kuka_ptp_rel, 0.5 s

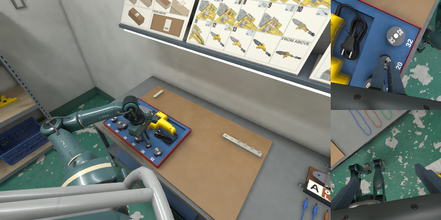R joints -16 135 41 96 -44 100 -148, 382 -292 1159, 0 0 -100, 0 -100 0, 110. L joints 103 113 -96 128 -82 88 -43, 269 426 901, 14 -19 -97, -85 -53 -2, 9. Torso joints 310. Base. Camera 152 -43 1561, 30 64 -71, 89 -46 -4

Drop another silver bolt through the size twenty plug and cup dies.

L: PTP_REL {A1 -0.89, A2 0.30, A3 -1.43, A4 0.73, A5 -1.70, A6 -2.59, A7 -0.02}
L: GRIP(0.0)
